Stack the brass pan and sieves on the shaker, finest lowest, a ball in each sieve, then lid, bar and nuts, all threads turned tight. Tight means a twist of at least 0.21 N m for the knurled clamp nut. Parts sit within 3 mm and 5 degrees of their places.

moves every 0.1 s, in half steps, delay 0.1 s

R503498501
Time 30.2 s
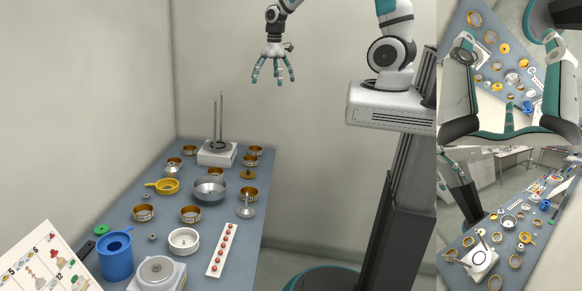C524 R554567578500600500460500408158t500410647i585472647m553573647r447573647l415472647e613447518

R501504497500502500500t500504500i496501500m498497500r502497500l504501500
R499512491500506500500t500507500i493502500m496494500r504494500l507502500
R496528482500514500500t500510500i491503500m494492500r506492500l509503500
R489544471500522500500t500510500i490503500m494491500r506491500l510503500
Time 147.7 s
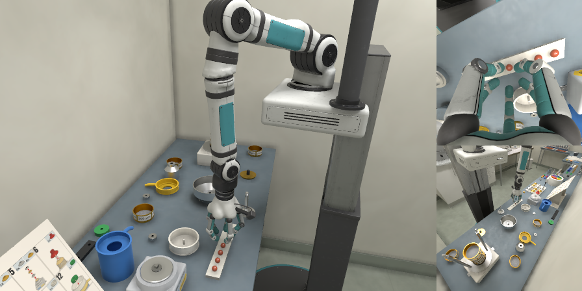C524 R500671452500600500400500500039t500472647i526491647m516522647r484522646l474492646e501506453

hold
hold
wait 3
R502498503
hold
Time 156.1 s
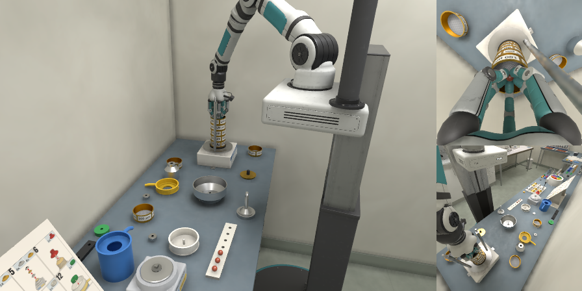C524 R499626624500600500403500525013t500487648i514496648m509513648r492512647l487496647e533486566

R502488496m501501500r500501500
R502482496t500499499i501500499r499501499l499500499
R502478499t500498500m501501500r499501500l498499500
R502474499t500495500i504498499m503503499r497504500l495498500
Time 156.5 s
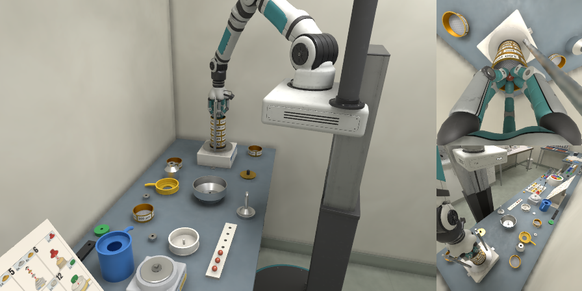C524 R499623624500600500403500525015t500485648i515496648m510514648r491513647l486496647e533484565

R501474497t500493499i506498499m503504499r496505500l494497500
R501480497t500495499i505498500m502503499r497504500l495498500
R502488499i503499500r499502500
R502494499
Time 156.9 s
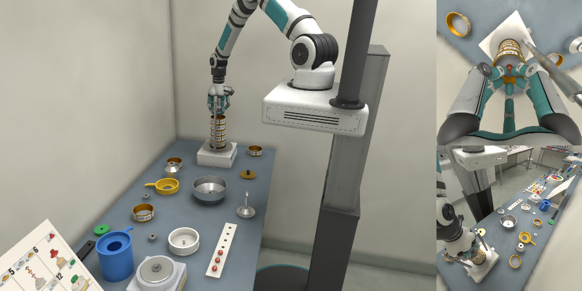C524 R499619624500600500403500525025t500479647i520494647m512517647r488517646l481494646e534481564

hold
Ri499500500
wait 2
R507498496t500497500i503499500m502503500r497503500l497499500
R516498495t500493500i507498500m504505500r495505500l493498500
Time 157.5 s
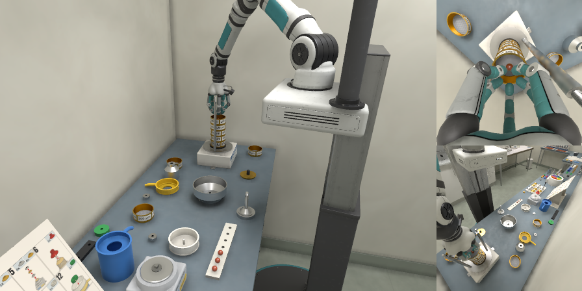C524 R499618624500600500403500525026t500479647i520494647m513517647r488517647l480493647e534481564

R528498492t500490500i510497500m506508500r494508500l490497500
R539498488t500489500i512496500m507509500r493509500l489496500
R555498483t500489500i512496500m507510500r493510500l488496500
R566498481t500489500i512496500m507510500r493510500l488496500
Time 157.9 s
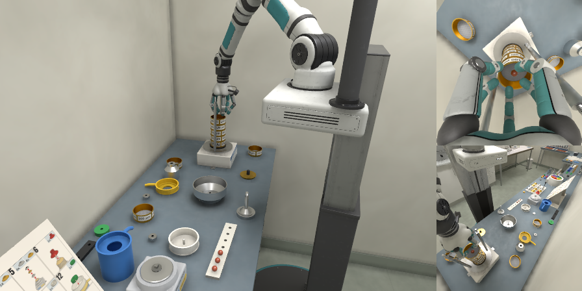C524 R507618622500600500403500525051t500466647i532490647m519527647r481527646l469490646e538478563

R570498480t500488500i512496500m507510500r493510500l488496500
R570498480t500488500i512496500m507510500r493510500l488496500
R568502484t500488500i512496500m507510500r493510500l488496500
R562508490t500489500i511496500m507510500r493510500l488496500
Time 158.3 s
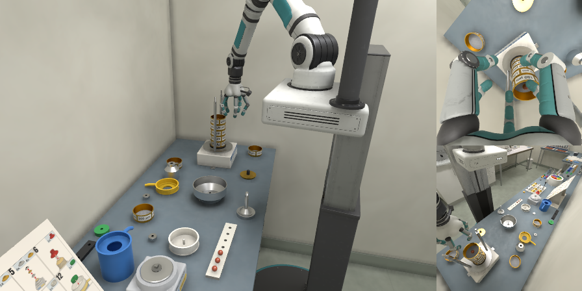C524 R520618618500600500403500525075t500453647i544486647m527537647r473537647l457486647e544474562

R558516499t500489500i511496500m507510500r493510500l489496500
R556524508
R552532515
R544538522
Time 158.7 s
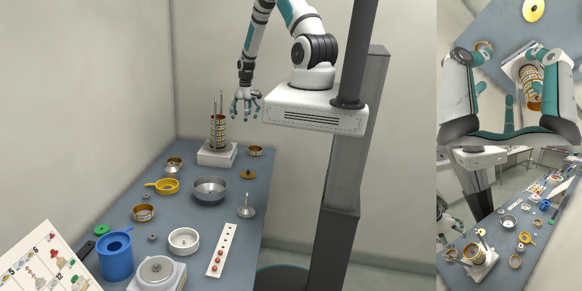C524 R532623619500600500403500525100t500442647i555482647m534547647r466547647l445482647e549474565

R537542529r499501500l499500500
R533548531
R533552534
R534556536
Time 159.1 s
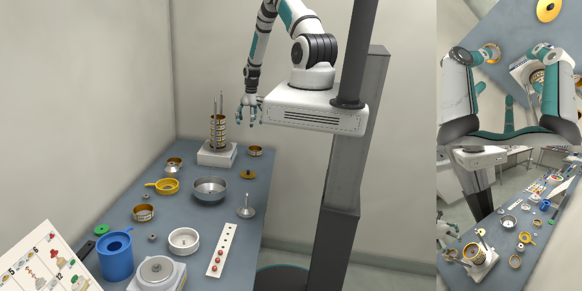C524 R540633626500600500403500525102t500441647i556482647m534548647r465548647l444482647e553482572

R531558535
R530560533
R529562532
R527564528
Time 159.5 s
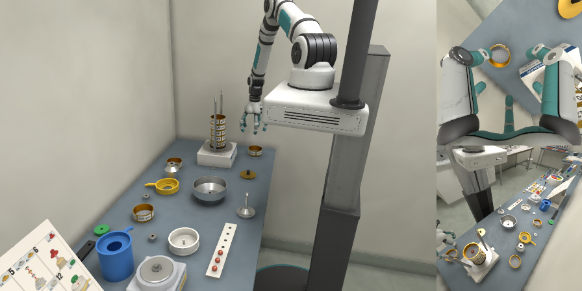C524 R547646634500600500403500525102t500441647i556482647m534548647r465548647l444482647e556495580

R523564521
R518562517
R511554510
R507542503
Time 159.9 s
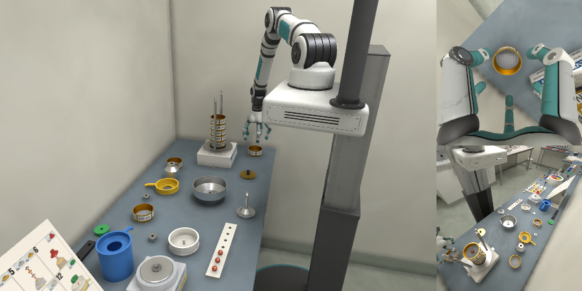C524 R551660639500600500403500525102t500441647i556482647m534548647r465548647l444482647e559509585

R503528501
R502516499
R501506497
R501500497500500500500
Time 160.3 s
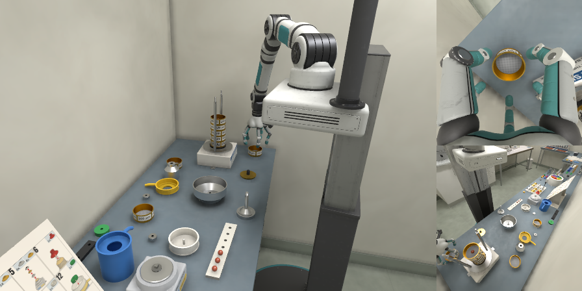C524 R552666639500600500403500525102t500441647i556482647m534548647r465548647l444482647e559516587

hold
hold
hold
R501508497t500504500i497501500m498497500r502497500l503501500
R501522497t500505500i495502500m497496500r503496500l505502500
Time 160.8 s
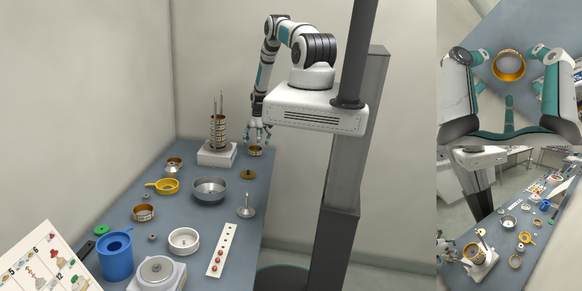C524 R552667639500600500403500525102t500441647i556482647m534548647r465548647l444482647e559517587

R502542499t500505500
R501552502t500505500i495502500m497496500r503496500l505502500
R501546497t500505500i495502500m497496500r503496500l505502500
R501530497t500505500i495502500m497496500r503496500l505501500
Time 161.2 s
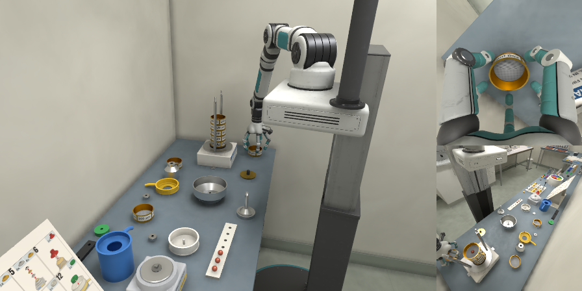C524 R552676640500600499403500525091t500447647i551484647m531543647r468544647l449484647e559525588

R501514497t500505500i495502500m497496500r503496500l505501500
Rt500505500i495501500m497496500r503496500l505501500
Rt500505500i495501500m497495500r503496500l505502500
Rt500505500i495501500m497495500r503496500l505502500
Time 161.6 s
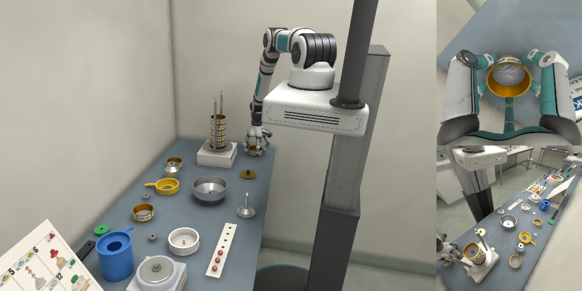C524 R552679639500600500403500525080t500453647i545485647m528539647r472539647l455485647e559529588

Rt500502500i495502500m499498500r503496500l505502500
Rt500503499i496501499m497496499r502497499l503501499
Rt500507498i490503497m494491497r506492498l509503498
Rt500512497i485505495m490486495r509487496l515505496
Ri484506495m489486495r510486495l516505495
Rt500512497
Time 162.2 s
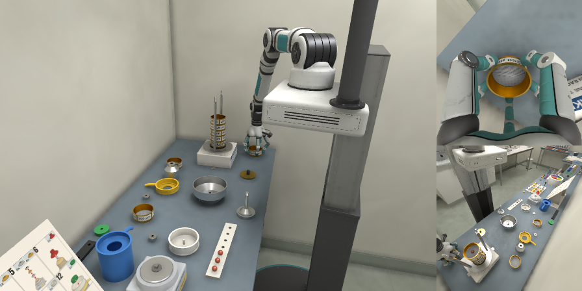C524 R552679639500600500403500525074t500455647i542486646m527537647r473537647l457486647e559529588

R500494500
R499486498i485505496m490486496
R501474497
R500450496
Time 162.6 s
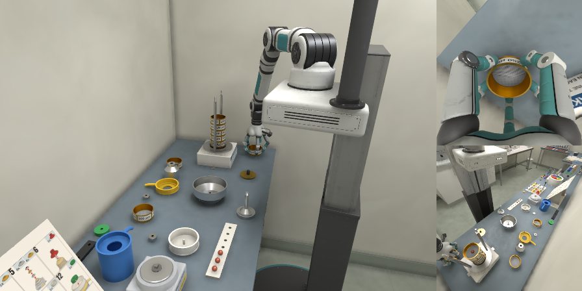C524 R551678639500600500403500525074t500456647i542486646m526537647r473537646l457486646e559528588

R500428496
R495408491
R491400485
R486396481
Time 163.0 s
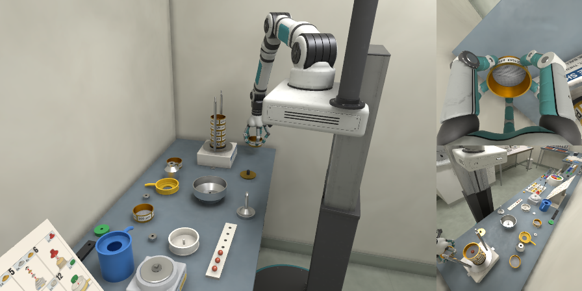C524 R550659638500600500403500525074t500456647i542486646m526537647r473537646l457486646e558509585

R481398474
R476402468
R471406461
R464412454
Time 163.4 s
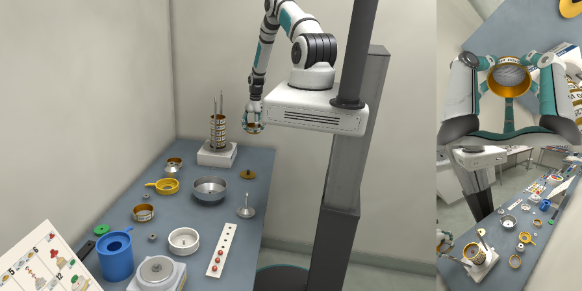C524 R546640633500600500403500525074t500456647i542486646m526537647r473537646l457486646e557494580

R460418447
R457426446
R456432452
R448442462
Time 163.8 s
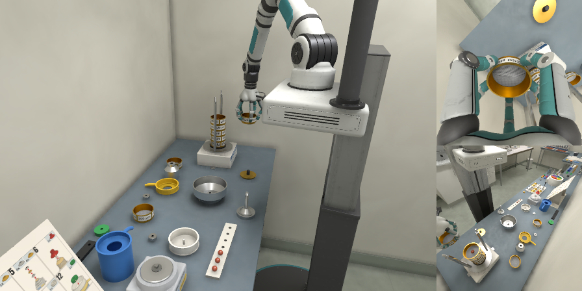C524 R536622621500600500403500525074t500456647i542486646m526537647r473537646l457486646e552475566

R440452471
R431468486
R423480501
R417492514
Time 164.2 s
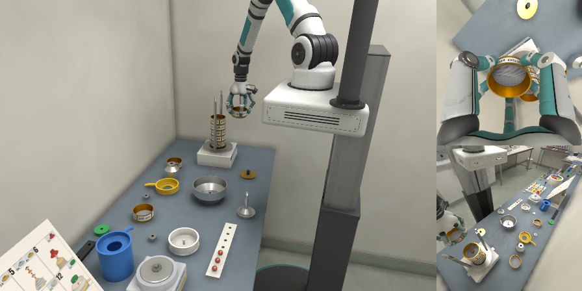C524 R523615617500600500403500525074t500456647i542486646m526537647r473537646l457486646e547471561

R414498520
R418502520
R428500516
R450498510
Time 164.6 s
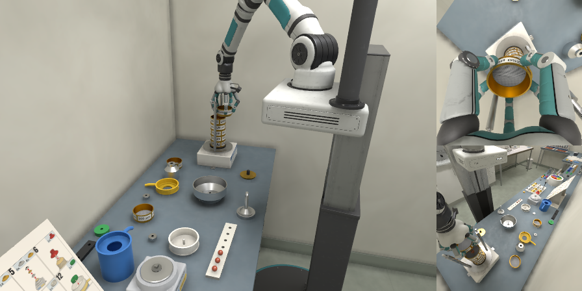C524 R505615622501600500403501525074t500456647i542486646m526537647r473537646l457486646e539476562

R471498506
R488498503
hold
hold
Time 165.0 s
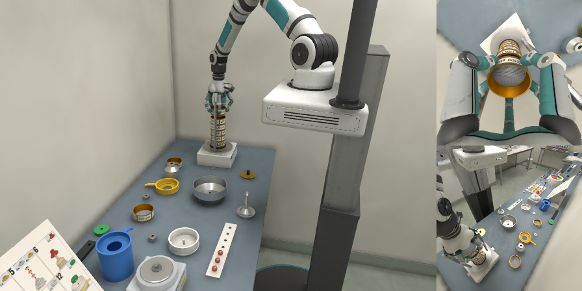C524 R499615623500600500403500525074t500456647i542486646m526537647r473537646l457486646e535479562

hold
Rm491486496r510488496
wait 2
R502504499
R502510499
R502514499
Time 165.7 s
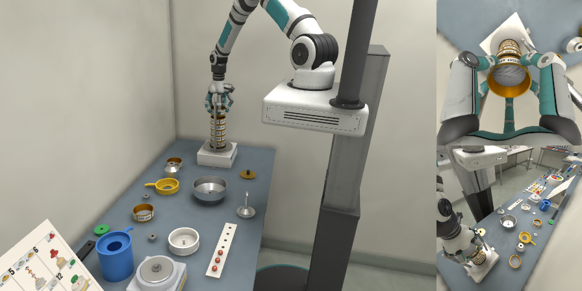C524 R499616623500600500403500525074t500456647i542486646m527537647r474537646l457486646e535479563

R502516499
R501514497
R501510497
hold
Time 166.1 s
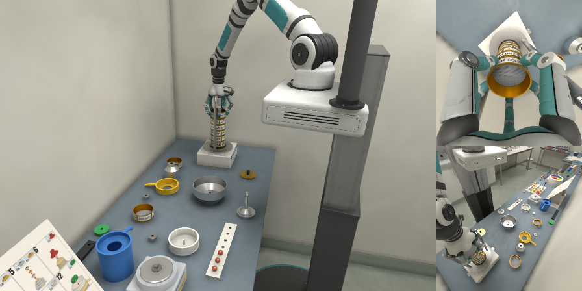C524 R499620623500600500403500525074t500456647i542486646m527537647r474537646l457486646e534482564

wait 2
Rt500506498i492503498m495493498r505494498l508502498
Rt500499500i499500500m500499500r500499500l501500500
R502496499i501500500m500501500r500501500l499500500
Rm500501500r500501500
Rt500499500i501500500m500501500r500501500l499500500
R501496497m501501500r499501500
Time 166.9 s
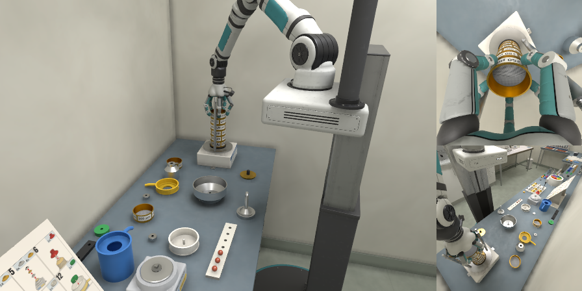C524 R499620624500600500403500525078t500454647i544485647m528539647r473539647l456486647e534482564

R501490497t500495500i505498500m503504500r497504500l495498500
R501482497t500495500i505498500r496504500l495498500
R502472496r497503500
R502464496i502500500m501501500r499501500
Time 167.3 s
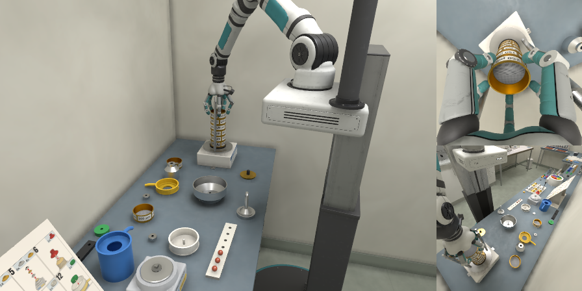C524 R499617623500600500403500525087t500449647i548484647m530542647r469542647l451484647e535480563

R502466499
R502476499
hold
hold
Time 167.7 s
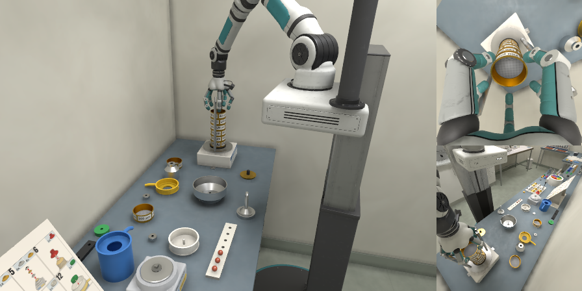C524 R499612623500600500403500525088t500448647i549484647m531542647r469542647l451484646e536477561

hold
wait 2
R507494496t500504500i496501500m498497500r502497500l503501500
R513492494t500507500i493502500m496494500r504494500l507502500
R517494494t500510500i490503500m494492500r506492500l510503500
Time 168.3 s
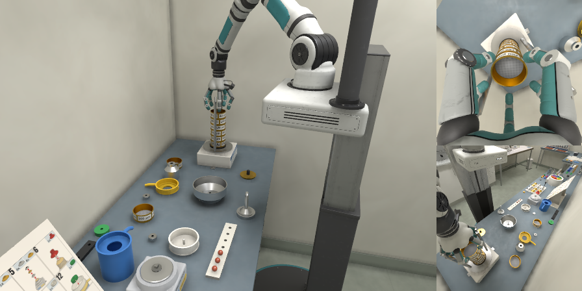C524 R499611623500600500403500525085t500450647i548484647m530541647r470541647l452484647e536476561

R524496493t500511500i489504500m493490500r507491500l511504500
R540498489t500512500i489504500m493490500r507490500l511504500
R557498486t500512500i488504500m493490500r507490500l511504500
R575498480t500510500i489503500m493491500r507490500l511504500
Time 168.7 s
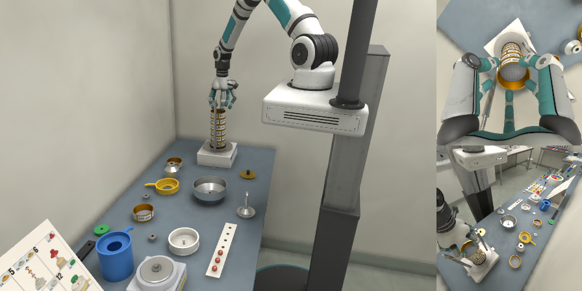C524 R506611622500600500403500525059t500464647i536489647m522530647r478531647l464488647e540473560

R586498475t500504499i495502499m496495499r503496499l505502499
R583500467t500501500i499500500m499499500r501499500l501500500
R570502457t500502500i498501500m498498500r501499500l502500500
R547508443500498500500t500502499i497501499m498498499r502498499l502501499
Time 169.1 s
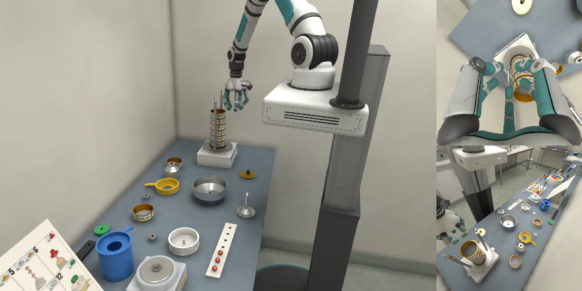C524 R523611616500600500403500525045t500470646i529491647m518524647r482525646l470490646e548467558

R525512430t500506498i491503497m494492497r505493497l509503497
R505516420500496500500t500501500i499500500m500499500r501498500l502501500
R487518414t500502500i497501499m498497499r501498500l502501500
R477520406499496498500t500505499i493502498m496494498r504495498l506502498
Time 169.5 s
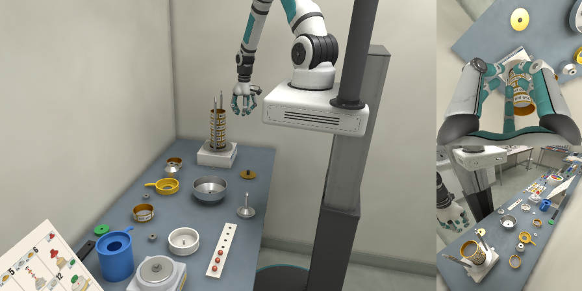C524 R528614603499600500403499524035t500474645i523492645m514520645r485521645l476492645e549464554

R474522401499496498500t500499501i502499501m501502501r499501501l499499501
R472522397500496500500
R472522397500496500500m504505502
R472522397500494500500
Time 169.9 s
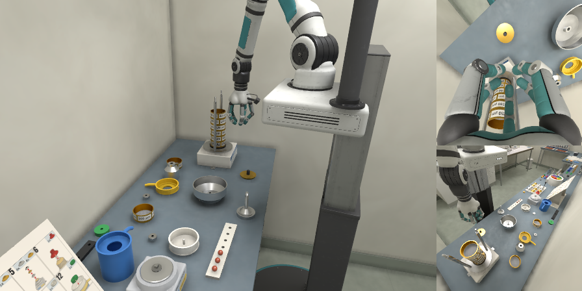C524 R522619582500600500402500521035t500474646i523492646m514520646r485521646l476492646e542462548

R474524396498494501500
R474524396498496501500l499500500
R475522398498496501500
R476522397499496503500
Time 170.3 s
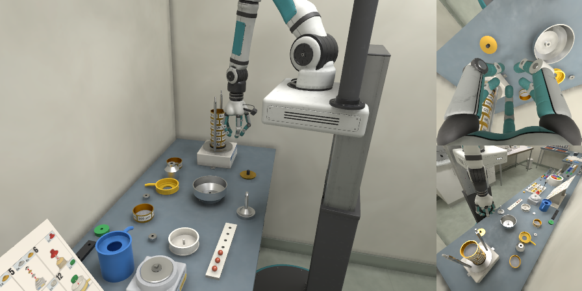C524 R515624560500600500401500517039t500473647i526491647m516522647r484522647l474491646e532463542

R478522396501496502500
R478522396500494500500
R479522398
R479522398500496500500
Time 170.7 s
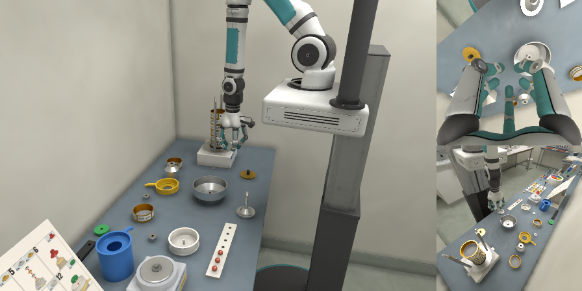C524 R510629537500600500401500513039t500472647i526491647m516522647r484522647l473491646e520466531

R479520398500496500500
R481520397498494501500
R484520397
R486522398498496501500
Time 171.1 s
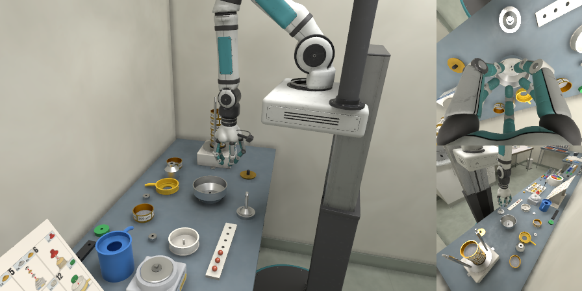C524 R506635512500600501400500510039t500472647i526491647m516522647r484522647l473491646e506471509

R488524397498496501500
R488524397498494501500
R488522397
R489522399498496501500
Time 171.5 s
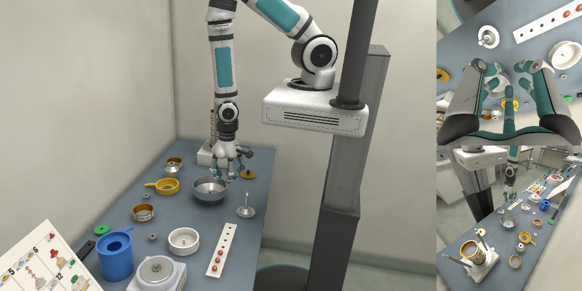C524 R503640492500600501400500507039t500472647i526491647m516522647r484522647l473491646e503476492

R490524400498496501500
R490524403498496501500
R490526408498496501500
R490532412500496500500
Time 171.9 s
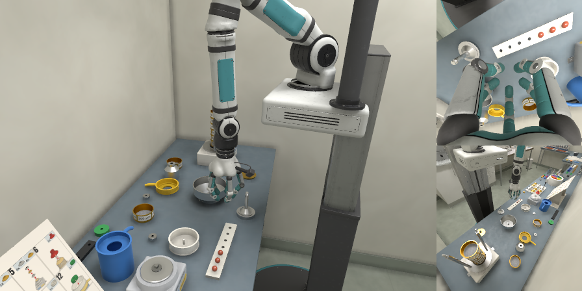C524 R501645470500600501400500504039t500472647i526491647m516522647r484522647l473491646e504481471

R491540416500496500500
R492550423498496501500
R493560431498496501500
R495566449
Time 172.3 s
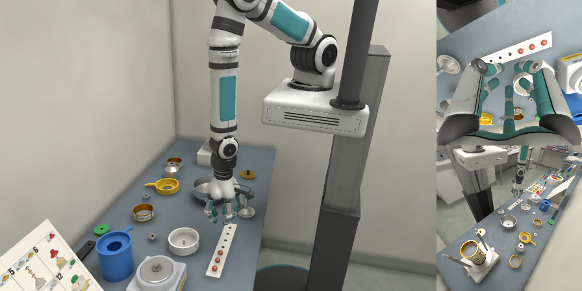C524 R499655452500600500400500501039t500472647i526491647m516522647r484522647l473491646e506490456

R496568470
R497552488
R501532497
R503514501
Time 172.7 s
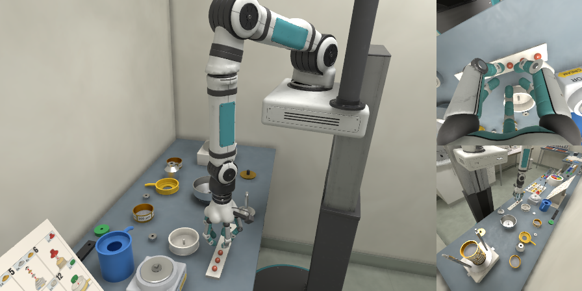C524 R498669444500600500400500500039t500472647i526491647m516522647r484522647l473491646e504506448

hold
hold
R501498502
hold
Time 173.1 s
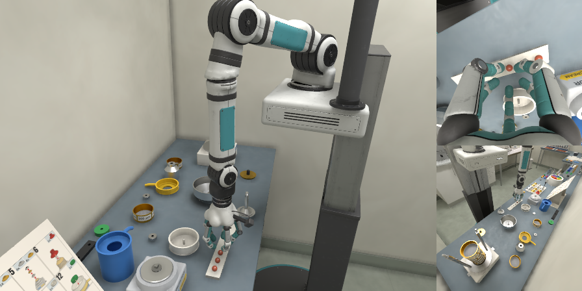C524 R498671444500600500400500500039t500472647i526491647m516522647r484522647l473491646e504506448

hold
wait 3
R502500503
hold
hold
